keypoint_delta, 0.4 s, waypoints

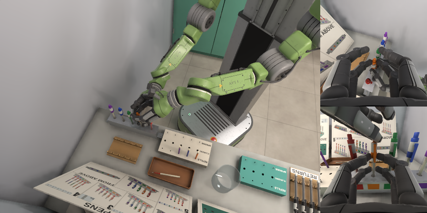R -90 748 380, -32 0 -95, -95 0 32, 7, tips 18 -11 146, 18 13 146, -18 10 146, -18 -12 146. L -98 669 374, -84 53 -2, -3 0 100, 20, tips 18 18 146, 18 -18 146, -18 -9 148, -18 14 150. Base. Camera 833, -1 86 51, 100 2 0

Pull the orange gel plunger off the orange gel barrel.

R500500500494500503507500498t500516492i500478489m500479489r500521490 L499478500501499505501499496t500500500i500501500m500517492r500487496
